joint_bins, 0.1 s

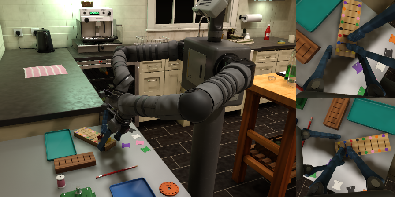R joints 84 25 -98 109 -144 76 -144, 543 28 912, 41 29 -87, 58 -81 0, 8. L joints 89 40 -108 111 -124 51 -169, 535 62 879, 29 -41 -86, -81 -58 1, 92. Camera 681 1078 1493, -28 -89 -37, -96 30 2

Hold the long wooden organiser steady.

128 128 128 128 128 128 128 18 128 128 128 128 128 128 128 189
